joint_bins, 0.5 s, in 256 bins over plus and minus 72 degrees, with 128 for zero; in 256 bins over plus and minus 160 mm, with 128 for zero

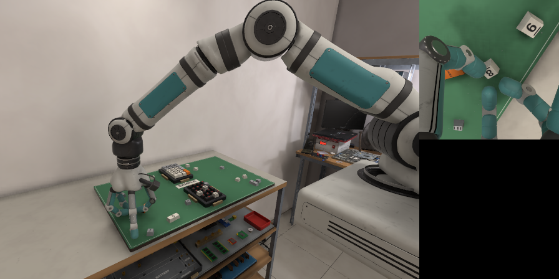R joints -42 52 78 0 50 -15, 539 425 27, 0 -1 -100, 54 84 0, 22, tips 0 -19 133, 113 -36 129, 11 15 132, -11 15 133, -113 -37 129. Torso joints 698. Base. Camera -27 583 415, 76 -58 -27, -60 -80 4

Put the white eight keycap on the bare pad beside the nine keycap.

128 130 127 128 127 128 19 128 132 128 128 128 128 126 125 128 130 123 127 128 128 128 128 128 128 128
